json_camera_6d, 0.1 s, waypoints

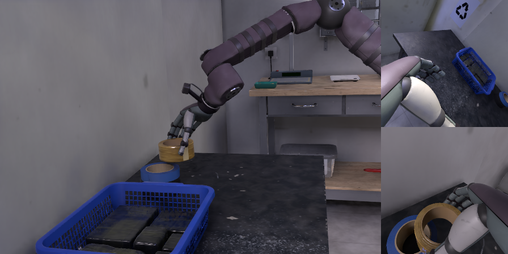R -41 53 1229, -41 91 10, -30 -24 92, 98, tips 15 -14 140, 21 99 141, 4 100 140, -13 95 136, -27 97 121. L 351 25 658, -41 27 87, 71 -50 50, 114, tips 15 24 137, 21 -109 141, 4 -109 141, -13 -110 136, -28 -111 118. Camera 452, -6 -97 -22
{"right": {"position": [-0.041, 0.053, 1.229], "rotation": [-0.863, -0.347, -0.367, -0.297, -0.240, 0.924], "gripper": 0.098, "thumb": [0.015, -0.014, 0.140], "index": [0.021, 0.099, 0.141], "middle": [0.004, 0.100, 0.140], "ring": [-0.013, 0.095, 0.136], "little": [-0.027, 0.097, 0.121]}, "left": {"position": [0.351, 0.025, 0.658], "rotation": [-0.567, -0.824, -0.011, 0.712, -0.496, 0.497], "gripper": 0.114, "thumb": [0.015, 0.024, 0.137], "index": [0.021, -0.109, 0.141], "middle": [0.004, -0.109, 0.141], "ring": [-0.013, -0.110, 0.136], "little": [-0.028, -0.111, 0.118]}}

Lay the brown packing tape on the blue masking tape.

{"right": {"position": [-0.087, 0.070, 1.200], "rotation": [-0.845, -0.345, -0.409, -0.343, -0.237, 0.909], "gripper": 0.084, "thumb": [0.016, 0.007, 0.143], "index": [0.020, 0.086, 0.142], "middle": [0.004, 0.092, 0.140], "ring": [-0.013, 0.092, 0.136], "little": [-0.028, 0.097, 0.121]}, "left": {"position": [0.352, 0.024, 0.658], "rotation": [-0.566, -0.824, -0.011, 0.713, -0.496, 0.496], "gripper": 0.114, "thumb": [0.015, 0.024, 0.137], "index": [0.021, -0.109, 0.141], "middle": [0.004, -0.109, 0.141], "ring": [-0.013, -0.110, 0.136], "little": [-0.028, -0.111, 0.118]}}
